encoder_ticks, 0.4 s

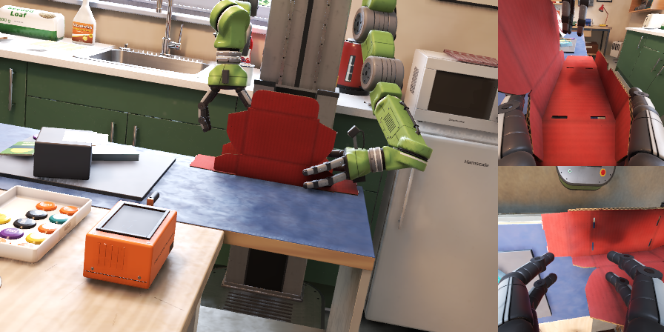R joints -5 -28 67 70 143 125 52, 473 -135 106, 14 13 -98, -3 99 12, 79, tips 19 -48 147, 18 47 147, -18 48 147, -18 -48 147. L joints 18 -3 36 35 108 -122 16, 449 76 28, 0 -95 -32, -100 0 0, 126, tips 18 80 145, 18 -87 141, -18 -70 146, -18 64 146. Torso joints 816. Base. Camera 1889 55 452, -95 -8 -29, -13 98 14
1992,1735,2810,2845,3671,3472,2637,79,19,-48,147,18,47,147,-18,48,147,-18,-48,147,2248,2014,2463,2451,3278,656,2235,126,18,80,145,18,-87,141,-18,-70,146,-18,64,146,816,0,0,2048

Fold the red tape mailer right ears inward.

2099,1828,2763,2724,3757,3422,2555,74,19,-48,147,18,44,147,-18,44,147,-18,-45,147,2247,2017,2460,2449,3277,658,2231,126,18,80,145,18,-87,141,-18,-63,148,-18,55,148,816,0,0,2048
